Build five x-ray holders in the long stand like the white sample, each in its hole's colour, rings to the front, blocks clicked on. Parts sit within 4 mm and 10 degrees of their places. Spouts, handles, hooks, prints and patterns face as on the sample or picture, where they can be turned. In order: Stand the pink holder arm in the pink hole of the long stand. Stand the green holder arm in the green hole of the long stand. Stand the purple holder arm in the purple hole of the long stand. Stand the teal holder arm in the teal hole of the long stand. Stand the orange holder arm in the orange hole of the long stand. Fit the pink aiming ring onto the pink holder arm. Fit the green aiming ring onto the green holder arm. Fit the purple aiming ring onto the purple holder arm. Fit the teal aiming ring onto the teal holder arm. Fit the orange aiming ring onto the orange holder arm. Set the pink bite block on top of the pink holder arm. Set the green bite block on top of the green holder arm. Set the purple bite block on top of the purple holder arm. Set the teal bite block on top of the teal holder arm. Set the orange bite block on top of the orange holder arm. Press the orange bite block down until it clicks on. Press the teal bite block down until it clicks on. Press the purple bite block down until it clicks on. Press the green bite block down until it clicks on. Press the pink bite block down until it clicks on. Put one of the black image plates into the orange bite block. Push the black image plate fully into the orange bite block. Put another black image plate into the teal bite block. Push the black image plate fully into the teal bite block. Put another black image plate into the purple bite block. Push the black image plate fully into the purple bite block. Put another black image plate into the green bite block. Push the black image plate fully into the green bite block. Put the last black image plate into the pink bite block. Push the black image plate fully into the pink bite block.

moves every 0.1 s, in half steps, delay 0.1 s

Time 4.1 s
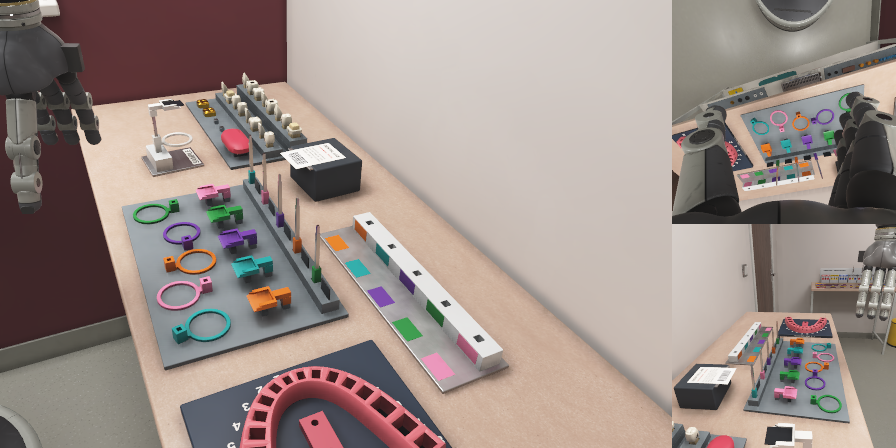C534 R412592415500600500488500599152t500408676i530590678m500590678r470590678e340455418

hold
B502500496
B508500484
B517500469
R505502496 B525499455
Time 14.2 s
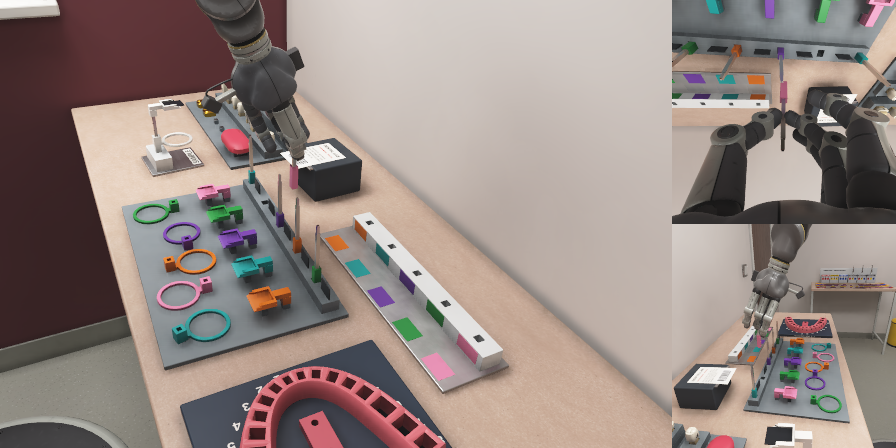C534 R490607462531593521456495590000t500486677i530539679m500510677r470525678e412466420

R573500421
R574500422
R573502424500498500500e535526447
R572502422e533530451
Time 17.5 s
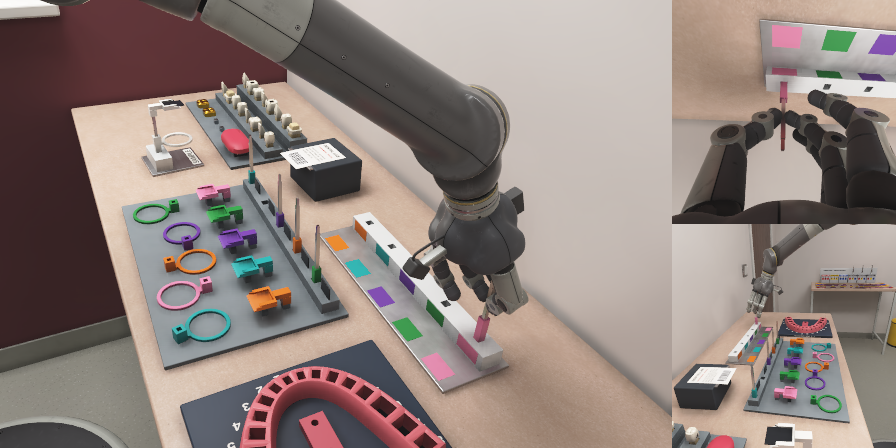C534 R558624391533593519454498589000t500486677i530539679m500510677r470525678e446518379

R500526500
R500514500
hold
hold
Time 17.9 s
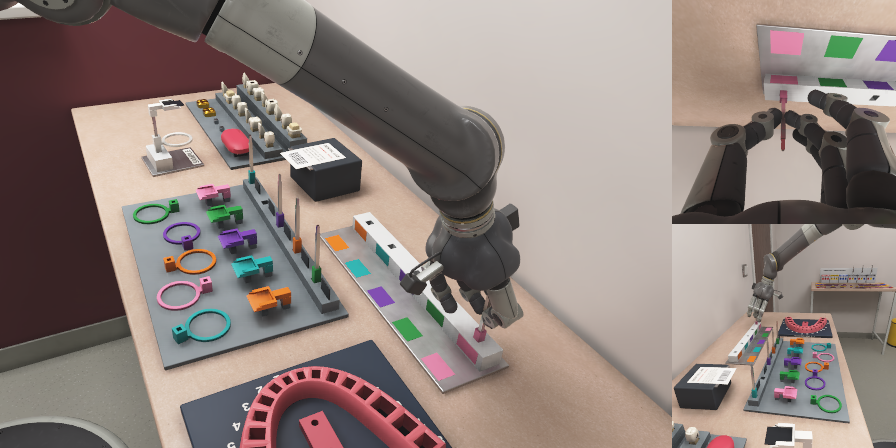C534 R558629391533593519454498589000t500486677i530539679m500510677r470525678e447522379

Rt500487500m500512500
Rt500480498m500510498
Rt500483497m500510498
Rt500485498m500512500
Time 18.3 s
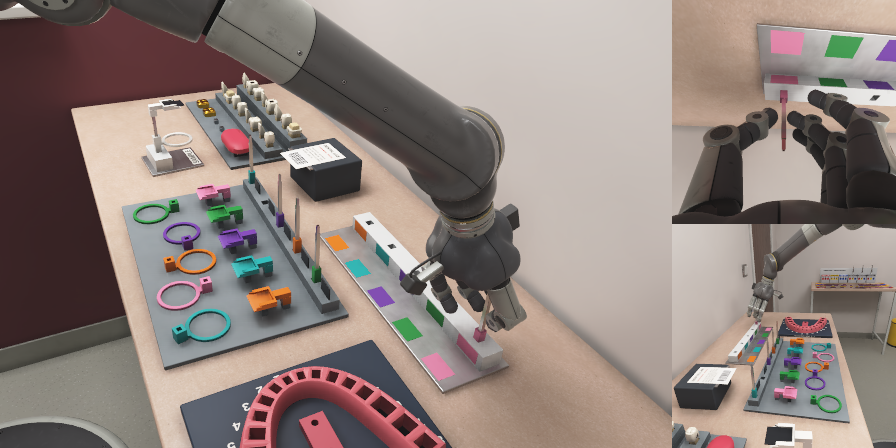C534 R558629391533593519454498589018t500475676i530539679m500516675r470525678e447522379

Rt500499500m500506502
Rt500504502m500503503
Rt500507502
hold
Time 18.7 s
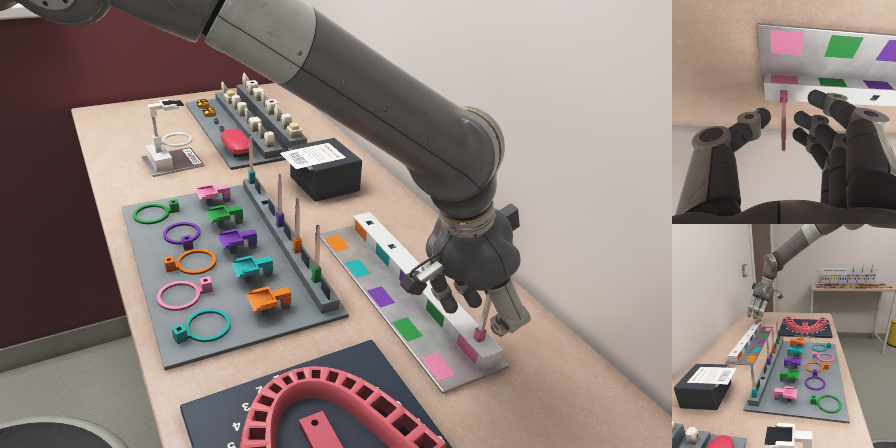C534 R558629391533593519454498589030t500471676i530539679m500524677r470525678e447522379

Rm500499501
Rt500502500
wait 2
R489474496e492466503
R478444491e483434498
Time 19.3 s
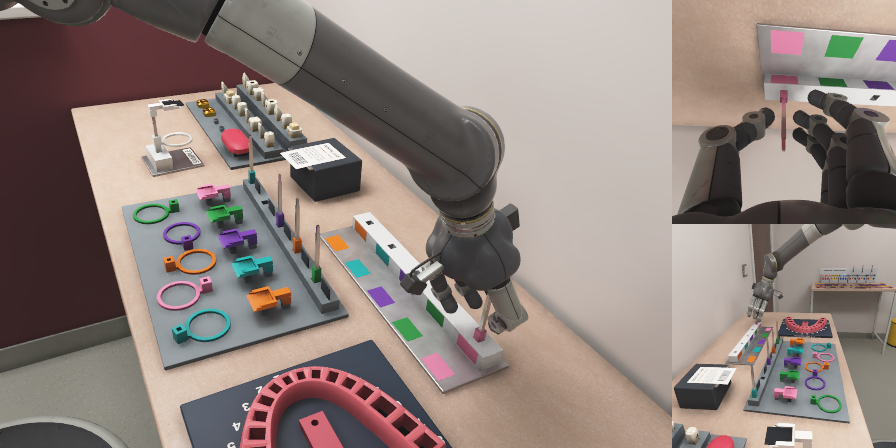C534 R558629391533593519454498589025t500475676i530539679m500523678r470525678e447522379

R464424492e472414489
R452424499
R438442516
R424464539502502503500
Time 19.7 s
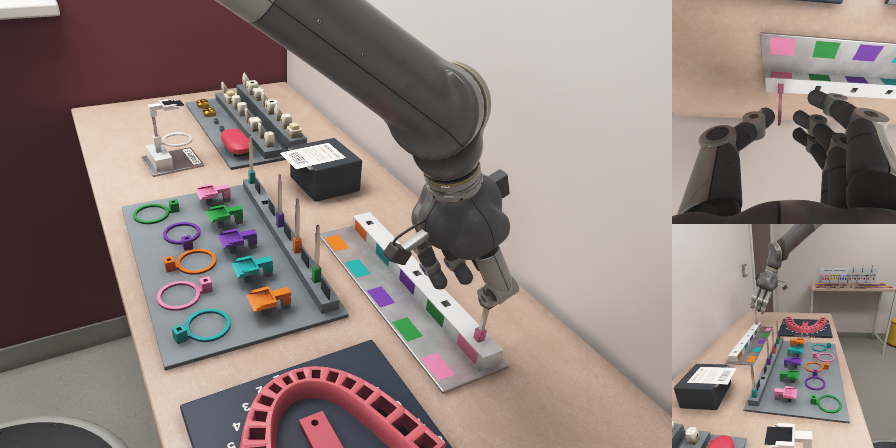C534 R551615390533592519454499589025t500475676i530539679m500523678r470525678e441504377

R418482551
R421490551
R419494552502500503500
R421492554
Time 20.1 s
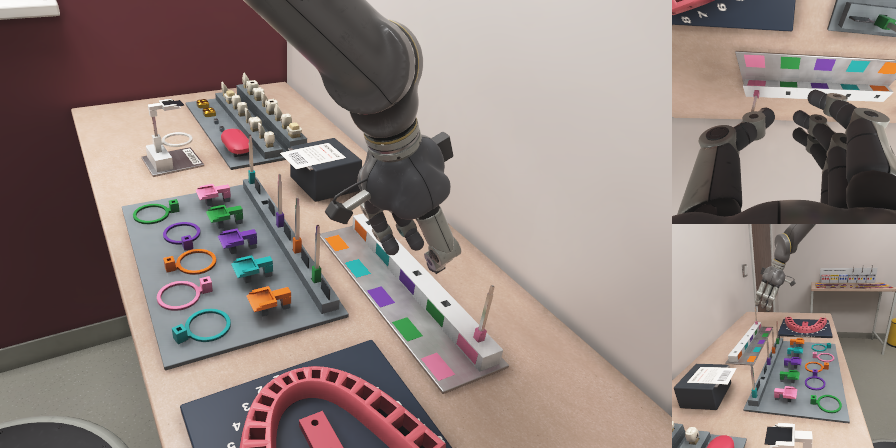C534 R534610400533592519455498589025t500475676i530539679m500523678r470525678e432486379

R421492554502500503500
R419494555
R419502555501502502500
R422510553
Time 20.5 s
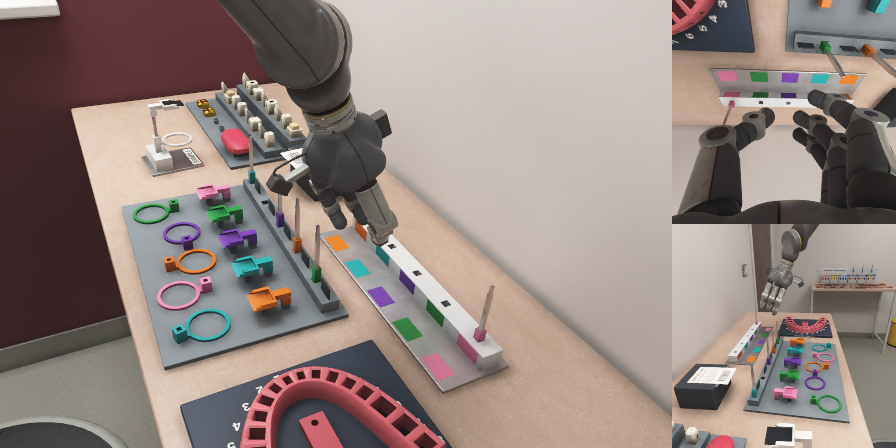C534 R516608411532592520455496589025t500475676i530539679m500523678r470525678e424475383

R432518546501500502500
R446522535
R469516518
R489506506501500502500
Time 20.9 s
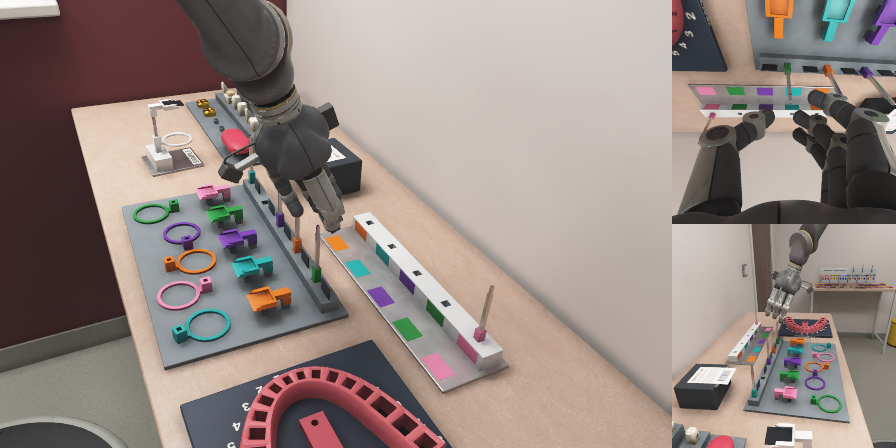C534 R502611421532592521456495590025t500475676i530539679m500523678r470525678e420470388

R500500500
hold
R500502500
R501520502500498500500
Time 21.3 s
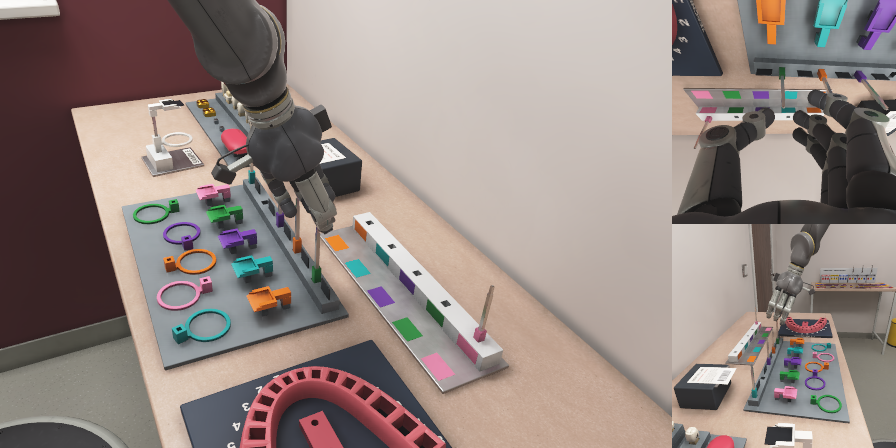C534 R499612422532593521456494590025t500475676i530539679m500523678r470525678e420470388

R503540500
R502556499501498502500
R500562500
R500552500
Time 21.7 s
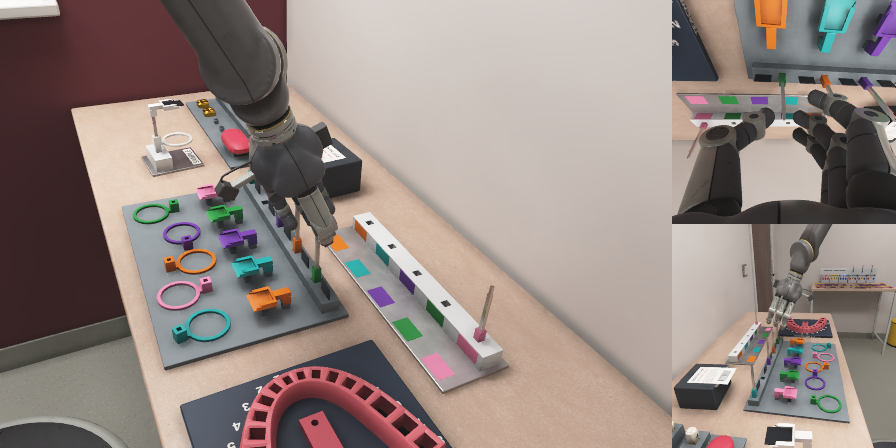C534 R500620422531593522455494589025t500475676i530539679m500523678r470525678e425475387

R500536500
R499520498
hold
hold
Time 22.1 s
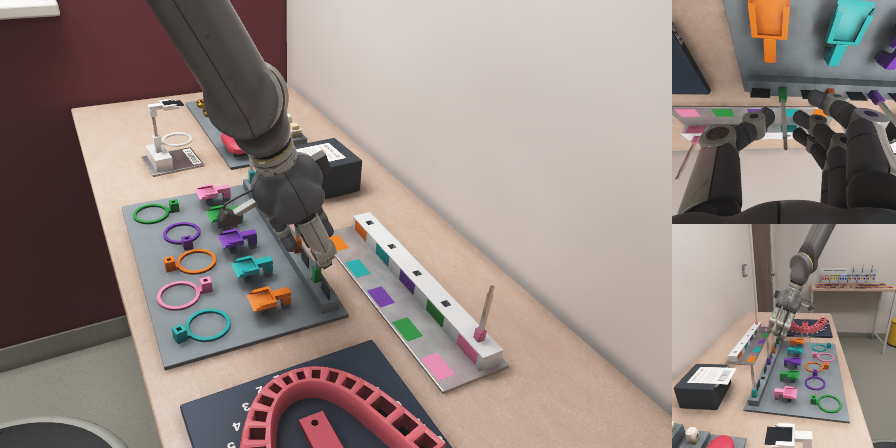C534 R500629422531593522455494589025t500475676i530539679m500523678r470525678e430481386

hold
Rt500511500m500490500
Rt500512500m500484497
Rm500485497
hold
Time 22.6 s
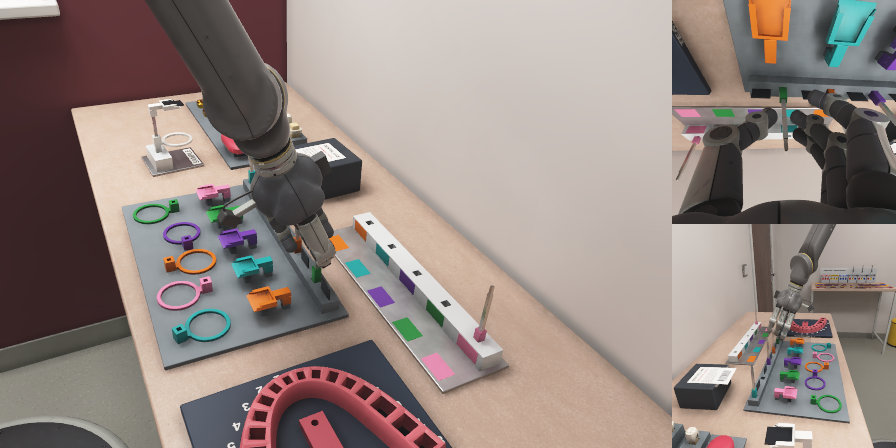C534 R500629422531593522455494589011t500481676i530539679m500516678r470525678e430481386

Rt500504499m500493498
Rt500507498m500490496
Rt500509497m500486495
Rt500511496m500483493
Rt500512495m500481491
Rt500514494m500479489
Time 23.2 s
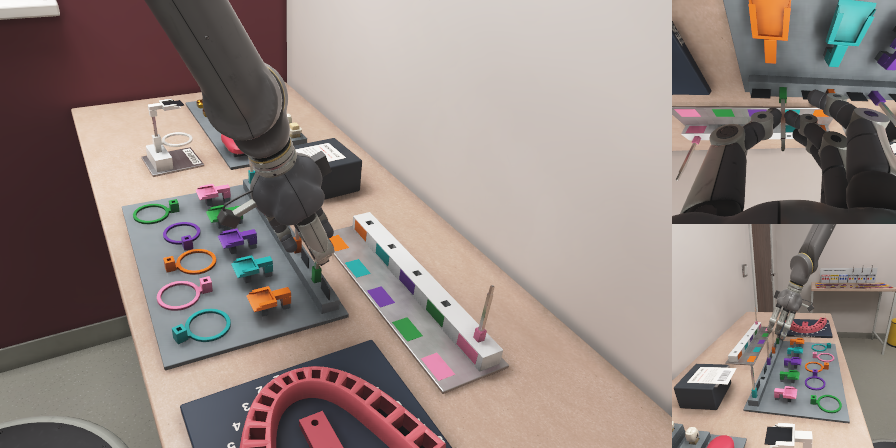C534 R500629422531593522455494589001t500485677i530539679m500509677r470525678e430481386

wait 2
R500480500
R500458500
R500440500
R503432500e463456510
